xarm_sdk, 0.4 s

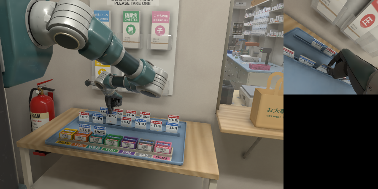R 585 -95 99, 2 1 -100, 99 -13 2, 0, tips 15 38 124, 17 53 125, 6 44 69, -10 40 61, -21 39 55. Base. Camera -476 -450 527, 94 17 -28, 19 -98 3
arm.set_servo_cartesian([584.9, -95.1, 98.8, 179.1, -0.6, 82.5])
arm.set_gripper_position(0)
arm.move_thumb(15.0, 38.1, 123.7)
arm.move_index(16.9, 53.0, 125.4)
arm.move_middle(6.3, 43.7, 68.5)
arm.move_ring(-9.5, 39.9, 61.1)
arm.move_little(-20.8, 39.4, 55.0)
base.move(0.0, 0.0, 0.0)

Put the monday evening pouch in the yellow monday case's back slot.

arm.set_servo_cartesian([543.1, -55.0, 161.2, 179.0, 2.2, 82.4])
arm.move_thumb(16.1, 49.5, 119.9)
arm.move_index(18.6, 41.9, 121.0)
arm.move_middle(6.3, 43.7, 64.5)
arm.move_ring(-9.5, 40.8, 57.2)
arm.move_little(-21.0, 40.4, 52.3)
base.move(-0.1, -0.1, 0.0)
